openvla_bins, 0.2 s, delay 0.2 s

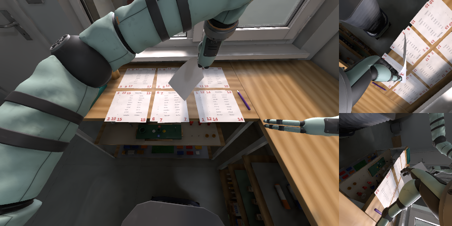R 368 39 350, 8 2 100, -99 -6 9, 81, tips 13 -31 89, 18 110 89, 3 111 91. L 98 -180 362, 6 -40 92, 0 -92 -40, 0, tips 13 -37 105, 14 -45 106, 5 -37 58. Base. Head 6 36. Camera 451, -3 -60 -80

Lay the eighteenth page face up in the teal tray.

128 127 130 127 128 128 255 128 128 128 128 128 128 128 128 128 128 127 130 128 128 128 0 128 128 128 128 128 128 128 128 128 156 131 145 128 128
